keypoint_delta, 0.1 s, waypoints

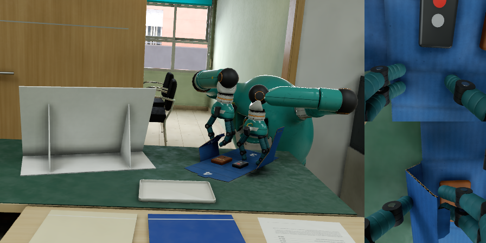R 156 378 1435, -8 100 5, 79 9 -61, 29, tips 0 -23 145, 12 23 147, -12 23 147. L 281 428 1396, 0 100 -1, -79 0 61, 45, tips 0 31 146, 12 -30 147, -12 -31 147. Base. Camera 447, 1 21 98, 100 -6 0

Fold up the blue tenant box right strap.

R479489514514505490526495481t500495501i500503500m500503500 L501512499495500504502502499t500502500i500499500m500502501 B500500500
